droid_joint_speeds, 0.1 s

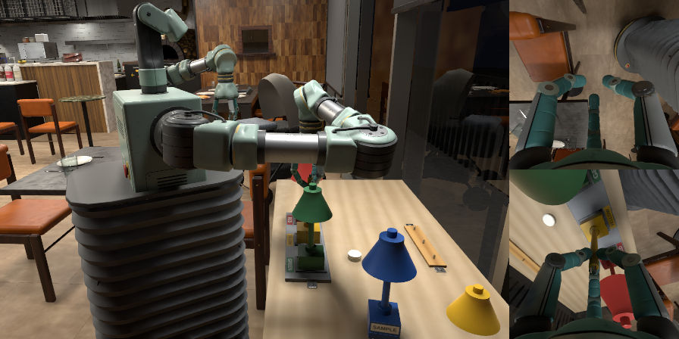R joints 85 35 -73 123 -134 131 126, 399 -134 191, 0 0 -100, -8 100 0, 8, tips 0 -12 146, 10 6 145, -11 7 146. L joints 125 74 -101 121 -118 131 -91, 354 379 289, 0 0 -100, -2 -100 0, 29, tips 0 23 146, 20 -11 146, -19 -11 146. Torso joints 334. Base. Camera -130 -935 559, 39 86 -32, 91 -42 -3

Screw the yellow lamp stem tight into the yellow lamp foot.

[-0.14, -0.08, 0.19, -0.03, -0.30, 0.38, 1.25, 1.00, 0.000, 0.010, -0.005, -0.005, -0.010, -0.005, 0.000, 0.000, 0.000, 0.00, 0.00, 0.00, 0.00, 0.00, 0.00, 0.00, 0.80, 0.000, 0.000, 0.000, 0.000, 0.000, 0.000, 0.000, 0.000, 0.000, -0.001, 0.000, 0.000, 0.00]
